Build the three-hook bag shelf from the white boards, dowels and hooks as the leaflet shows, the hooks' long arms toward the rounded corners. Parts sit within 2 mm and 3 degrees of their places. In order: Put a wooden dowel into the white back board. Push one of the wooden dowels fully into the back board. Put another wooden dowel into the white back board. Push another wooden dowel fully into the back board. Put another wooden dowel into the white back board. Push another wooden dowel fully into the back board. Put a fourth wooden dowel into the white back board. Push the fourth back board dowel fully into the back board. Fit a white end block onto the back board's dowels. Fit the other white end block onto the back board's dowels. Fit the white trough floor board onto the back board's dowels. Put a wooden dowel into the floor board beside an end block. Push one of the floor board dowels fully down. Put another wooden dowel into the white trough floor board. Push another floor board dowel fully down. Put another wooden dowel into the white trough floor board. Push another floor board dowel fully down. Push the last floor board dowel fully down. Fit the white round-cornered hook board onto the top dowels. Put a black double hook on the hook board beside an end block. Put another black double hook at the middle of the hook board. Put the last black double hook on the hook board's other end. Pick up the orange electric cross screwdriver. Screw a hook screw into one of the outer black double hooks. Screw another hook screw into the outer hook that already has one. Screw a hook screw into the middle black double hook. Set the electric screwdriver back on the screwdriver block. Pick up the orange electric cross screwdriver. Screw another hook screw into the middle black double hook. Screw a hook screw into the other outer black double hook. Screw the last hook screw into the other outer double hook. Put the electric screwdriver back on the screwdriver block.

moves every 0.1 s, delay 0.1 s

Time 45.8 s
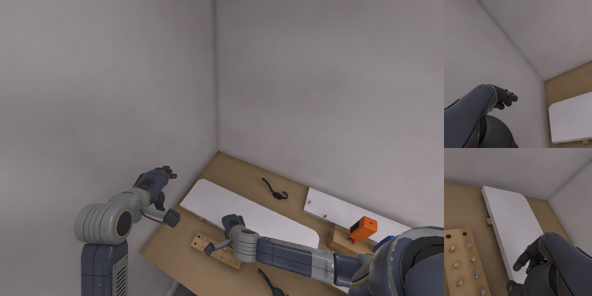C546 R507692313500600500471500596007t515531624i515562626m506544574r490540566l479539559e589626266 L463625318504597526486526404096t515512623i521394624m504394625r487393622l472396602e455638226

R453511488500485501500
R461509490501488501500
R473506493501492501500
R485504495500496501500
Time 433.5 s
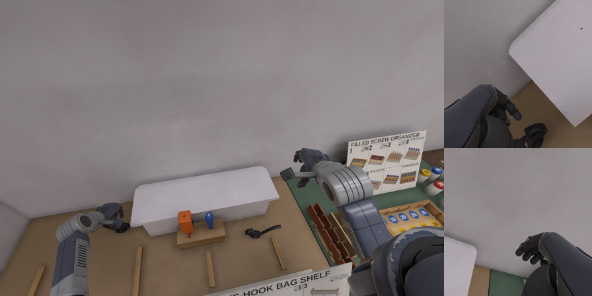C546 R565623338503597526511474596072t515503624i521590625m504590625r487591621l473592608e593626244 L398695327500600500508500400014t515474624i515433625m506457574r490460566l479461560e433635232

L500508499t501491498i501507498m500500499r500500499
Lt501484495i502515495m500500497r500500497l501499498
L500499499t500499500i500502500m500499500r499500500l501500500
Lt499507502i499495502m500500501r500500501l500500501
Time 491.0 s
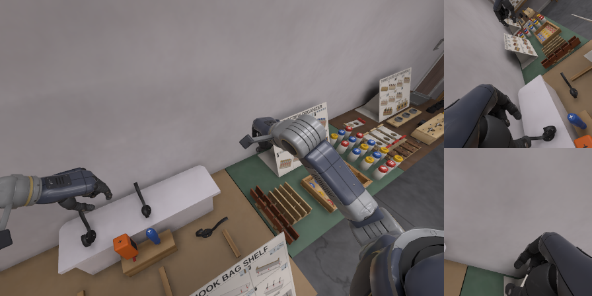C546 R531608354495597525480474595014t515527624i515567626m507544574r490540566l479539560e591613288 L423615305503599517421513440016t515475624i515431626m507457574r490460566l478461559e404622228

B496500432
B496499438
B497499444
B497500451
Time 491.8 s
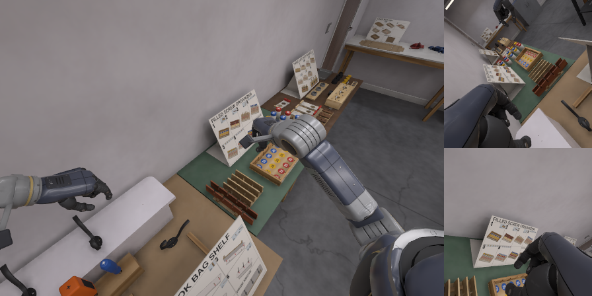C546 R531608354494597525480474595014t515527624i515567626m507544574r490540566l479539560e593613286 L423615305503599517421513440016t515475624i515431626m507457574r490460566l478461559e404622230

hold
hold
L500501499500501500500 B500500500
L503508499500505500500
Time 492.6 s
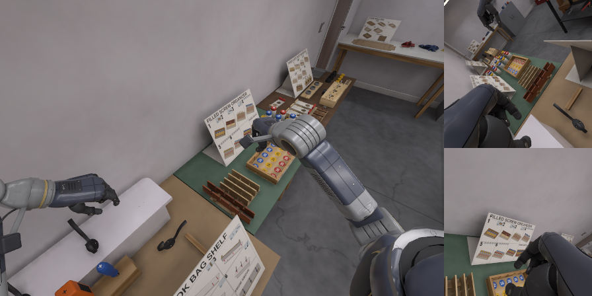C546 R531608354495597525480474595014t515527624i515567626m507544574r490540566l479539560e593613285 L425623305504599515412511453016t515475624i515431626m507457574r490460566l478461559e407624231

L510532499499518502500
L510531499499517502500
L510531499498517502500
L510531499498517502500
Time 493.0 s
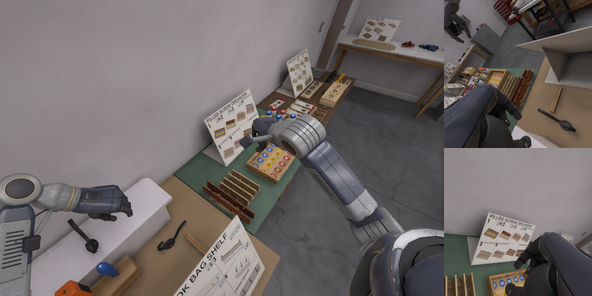C546 R531608354495597525480474595014t515527624i515567626m507544574r490540566l479539560e593613285 L430638305505599512403507478016t515475624i515431626m507457574r490460566l478461559e410626231

L510531499499517502500e498498506
L510532499499518501500
L510531499499518501500
L510531499499517502500
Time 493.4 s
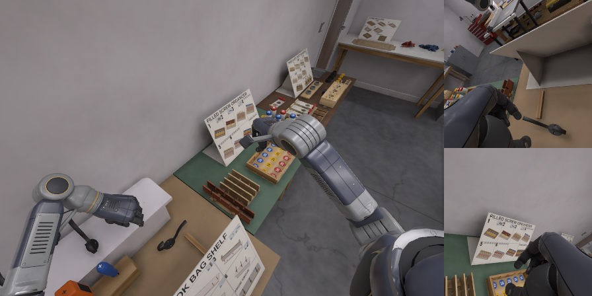C546 R531608354495597525480474595014t515527624i515567626m507544574r490540566l479539560e593613285 L434652305505600508400505505016t515475624i515431626m507457574r490460566l478461559e410625234

L511531499499517502500
L511531499499517502500
L510531499499517502500
L510531499499517502500
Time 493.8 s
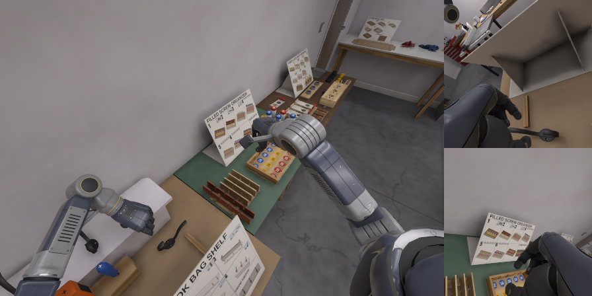C546 R531608354495597525480474595014t515527624i515567626m507544574r490540566l479539560e593613285 L438666305504600505405502530016t515475624i515431626m507457574r490460566l478461559e410624239

L510531500499518502500
L510531499499518502500
L510531499499517502500e503493522
L510530499499516502500
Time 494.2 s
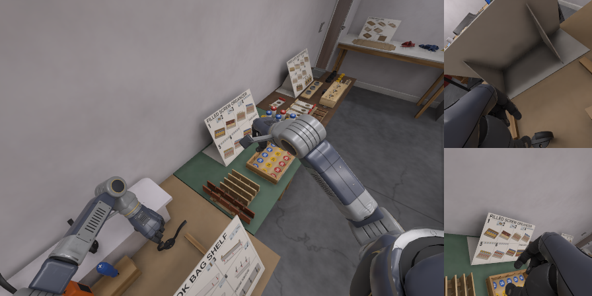C546 R531608354495597525480474595014t515527624i515567626m507544574r490540566l479539560e593613285 L443680305502600502416501555016t515475624i515431626m507457574r490460566l478461559e411623247

L509527499499515501500
L507520499500511501500
L504513499500507501500
L502506498
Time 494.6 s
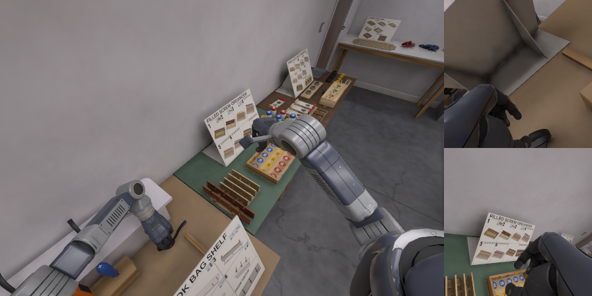C546 R531608354495597525480474595014t515527624i515567626m507544574r490540566l479539560e593613285 L446691305500600500429500570016t515475624i515431626m507457574r490460566l478461559e414621255

L501501499500501500500
L500499499
hold
L499500499
L497506502501499500500
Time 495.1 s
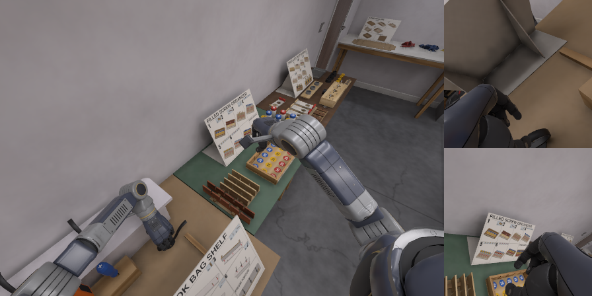C546 R531608354495597525480474595014t515527624i515567626m507544574r490540566l479539560e593613285 L446692305500600500430500571016t515475624i515431626m507457574r490460566l478461559e415621257

L495513506501498500500
L496516504
L498514501
L499508499
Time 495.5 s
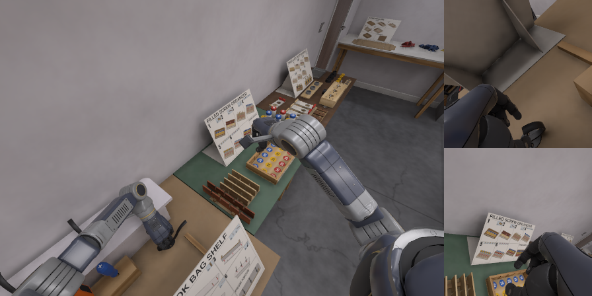C546 R531608354495597525480474595014t515527624i515567626m507544574r490540566l479539560e593613285 L445697307500600500429500570016t515475624i515431626m507457574r490460566l478461559e417620259

hold
hold
hold
hold
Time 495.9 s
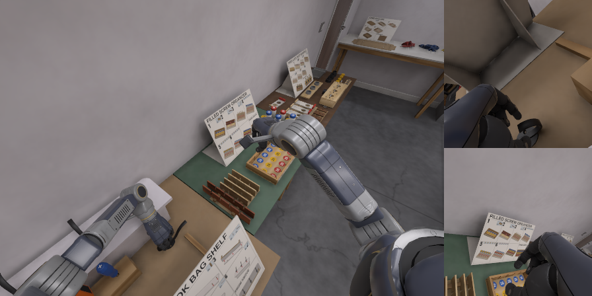C546 R531608354495597525480474595014t515527624i515567626m507544574r490540566l479539560e593613285 L444699307500600500429500570016t515475624i515431626m507457574r490460566l478461559e417620259

hold
Lt500496501i500506500
hold
Lt500496500i500507500
Lt500494500i501507500
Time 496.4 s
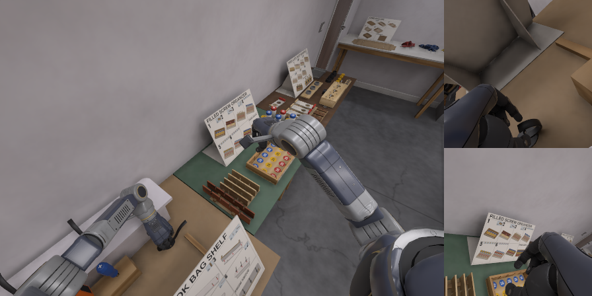C546 R531608354495597525480474595014t515527624i515567626m507544574r490540566l479539560e593613285 L444699307500600500429500570010t515472625i515436626m507457574r490460566l478461559e417620259

Lt500494500i501506500
Lt500495500i501507500
Lt500495500i501507500
Lt500496498i501506498r500500499
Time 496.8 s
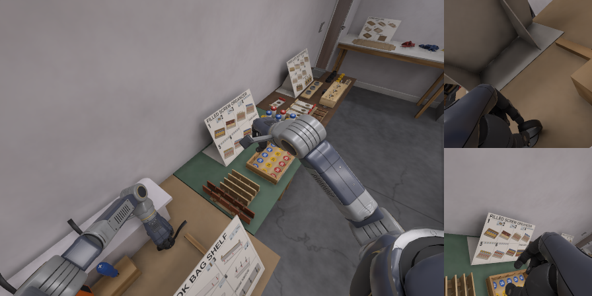C546 R531608354495597525480474595014t515527624i515567626m507544574r490540566l479539560e593613285 L445699307500600500429500570003t515467625i516441627m507457574r490460566l478461559e417620259

Lt501490496i502511495m500500498r500500497l501499498
Lt501485494i502515493m500500497
Lt501484495i502515494m500500497r500500497l501499497
Lm500500497r500500497
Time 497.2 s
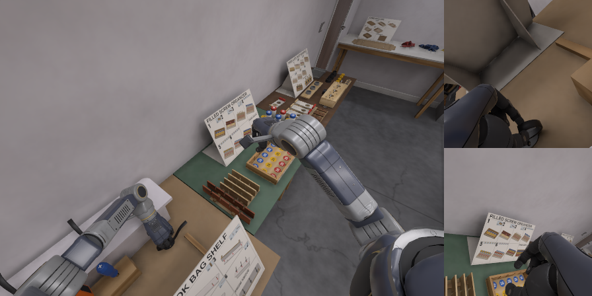C546 R531608354495597525480474595014t515527624i515567626m507544574r490540566l479539560e593613285 L444699307500600500429500570001t515466624i516443625m507457572r490460564l479461558e417620259

Lm500500497r500500497l500500498
Lm500500497r500500497l500500498
hold
Lt502487496m500500497r500499497l500499498
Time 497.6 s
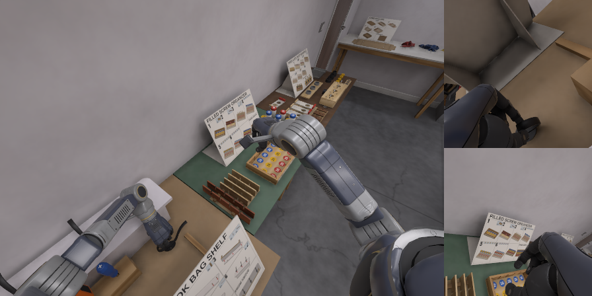C546 R531608354495597525480474595014t515527624i515567626m507544574r490540566l479539560e593613285 L444699307500600500429500570000t515462623i517448624m507456568r490460561l479460555e417620259

Lt501491497m500500497l500499498
Lt501496499i501505499m500500497r500499497l500499498
Lt501494498i501506498m500500497r500499498l500499498
Lt500501502i500498502m499500509r500501508l501502507
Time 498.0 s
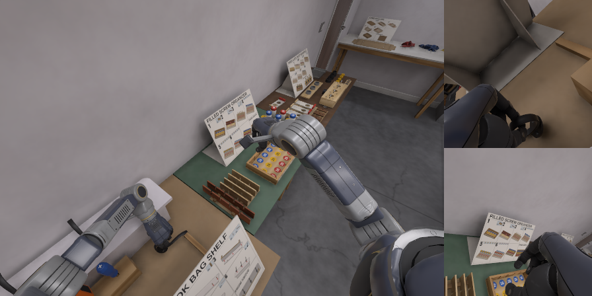C546 R531608354495597525480474595014t515527624i515567626m507544574r490540566l479539560e593613285 L445699307500600500429500570000t515460623i517450624m507456565r490459558l478459552e417620259

Lt500499501i500500501
Lt500498501
Li500501500l500500502
Lt501493498i501507498m500500499r500499500
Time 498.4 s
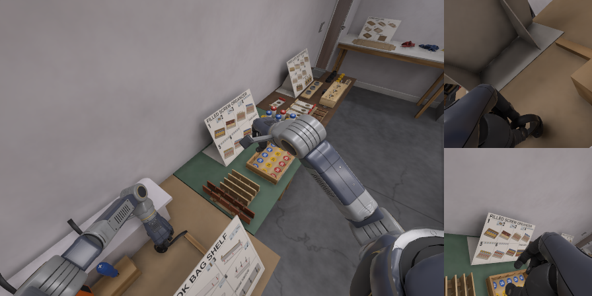C546 R531608354495597525480474595014t515527624i515567626m507544574r490540566l479539560e593613285 L444699307500600500429500570000t515461625i517448626m506457574r490460566l479461559e417620259

Lt501488495i502513495m500500497r500500497l500500498
Lt501487495i502514494l501500497
Li502513495m500500497r500500497
Lt502487495m501500497r500500497l501499497
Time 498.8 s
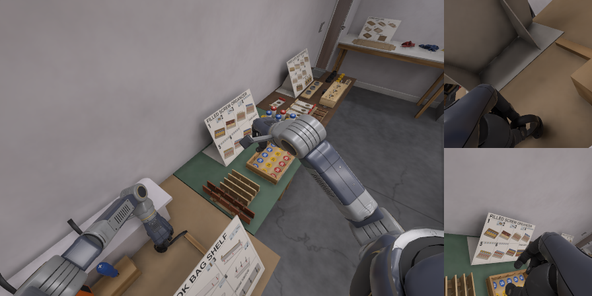C546 R531608354495597525480474595014t515527624i515567626m507544574r490540566l479539560e593613285 L444699307500600500429500570000t514460624i517450625m506456571r490460563l479461557e417620259

Lm501500497r500500497
Li502513495m500500497r500500497l500500498
Lt502487495i502514494m500500497r500500497l500500498
Lm500500497l500500498
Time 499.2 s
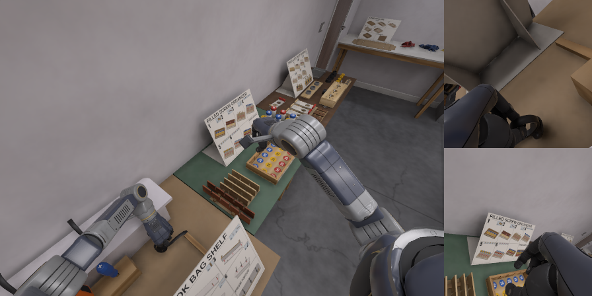C546 R531608354495597525480474595014t515527624i515567626m507544574r490540566l479539560e593613285 L445699307500600500429500570000t514459624i517450625m506456568r490460560l479461555e417620259

Lt503486495m500500497r500499497l500499498
Lm500500497l500499498
Lm500499498
L499499497499500501500r499499499l500499499
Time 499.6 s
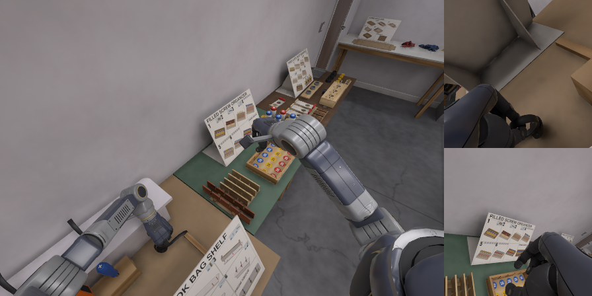C546 R531608354495597525480474595014t515527624i515567626m507544574r490540566l479539560e593613285 L445699307500600500429500570000t515460624i517450625m506456564r490459557l479460552e417620259

L497499495499500503500m500499499
L495499494499500503500r499498499l500499499
L494499494499500503500
L494500494499500504500
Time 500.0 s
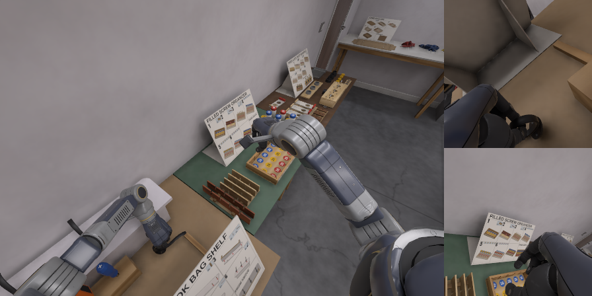C546 R531608354495597525480474595014t515527624i515567626m507544574r490540566l479539560e593613285 L443699306497600499429499570000t515460624i517450625m506455563r490458556l478459551e417620259

L495501494499500505500
L495502494499500505500
L495503494498500505500
L495503495498500506500
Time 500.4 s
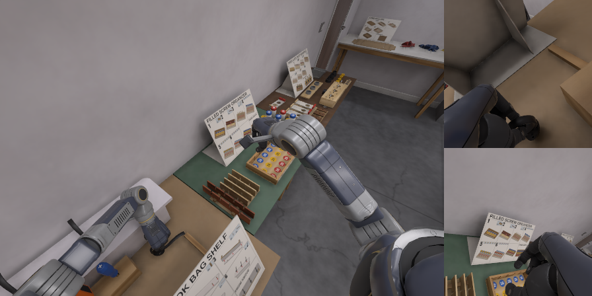C546 R531608354495597525480474595014t515527624i515567626m507544574r490540566l479539560e593613285 L440700303490599497429495570000t515459624i517450625m506455563r490457556l478458551e416621258

L495503495499500506500t502486495i503514494
L496504495499500505500
L496505495499499505500t501491497i500510496
L496505496499499505500t500495499i494504499
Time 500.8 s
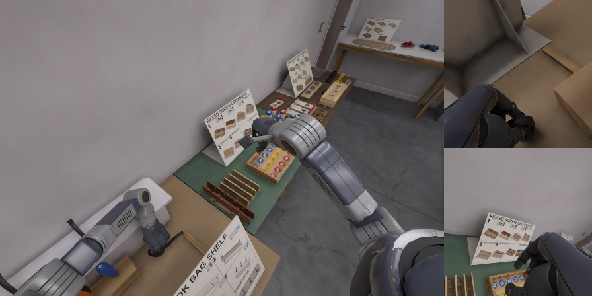C546 R531608354495597525480474595014t515527624i515567626m507544574r490540566l479539560e593613285 L438702302481598494429491570000t514457623i524453624m506455563r490457556l478458551e417621258

L496505495499500505500m500500501r500500501l500500501
L497504496500500504500m500500502
Lt505492498i501507497r500500502
Lt505490498r500500501l501501501
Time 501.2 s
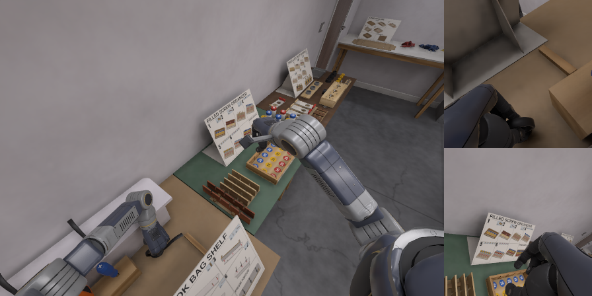C546 R531608354495597525480474595014t515527624i515567626m507544574r490540566l479539560e593613285 L436704300475597493430487570000t510459624i517452625m506455564r490457557l478458552e417621258

Lt505488497i501508497l501500500
Lt506487496m500500499r500500499
Lt503494498i500503499
Lt500501500i500499500m500501500r499500500l499500500
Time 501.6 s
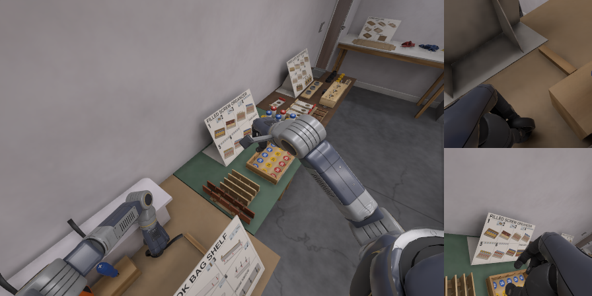C546 R531608354495597525480474595014t515527624i515567626m507544574r490540566l479539560e593613285 L436704300475597493430487570000t510459624i517452624m506455564r490458557l478458552e417621258

Lt500503500i500499500m500500501r500500501
Lt501503500i500497501
Lt502503500i500495502
Lt503507500i498484503m500501503r500500502l501501502
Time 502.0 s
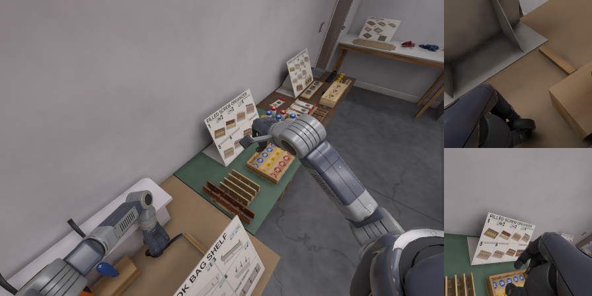C546 R531608354495597525480474595014t515527624i515567626m507544574r490540566l479539560e593613285 L436704300475597493430487570000t509462624i517452625m506455565r490458558l477459552e417621258

Lt504515500i498482501m500501505r500502503
Li498482500m500501507r500501503l502503504
Lt503508500i499490499m500500502l501502503
Lm500500502r500500502l500500502
